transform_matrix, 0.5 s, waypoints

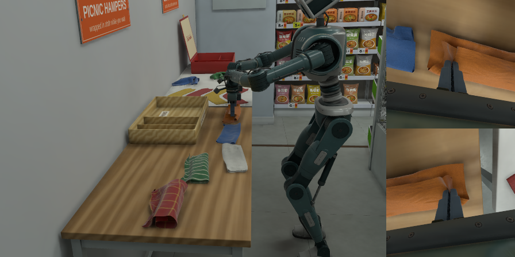R 458 -124 39, 0 1 -100, 0 -100 -1, 2. L 461 54 38, 0 -1 -100, 0 -100 1, 2. Base. Camera 362 2136 706, 14 -93 -34, -99 -13 -4
right matrix: 1.000 -0.004 -0.001 0.458 -0.004 -1.000 0.012 -0.124 -0.001 -0.012 -1.000 0.039; gripper: 0.002
left matrix: 1.000 -0.001 0.001 0.461 -0.001 -1.000 -0.006 0.054 0.001 0.006 -1.000 0.038; gripper: 0.002
base: 0.000 0.000 0.000

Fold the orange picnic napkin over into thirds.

right matrix: 1.000 -0.004 -0.001 0.458 -0.004 -1.000 0.009 -0.125 -0.001 -0.009 -1.000 0.044; gripper: 0.005
left matrix: 1.000 -0.001 0.001 0.461 -0.001 -1.000 -0.004 0.054 0.001 0.004 -1.000 0.042; gripper: 0.005
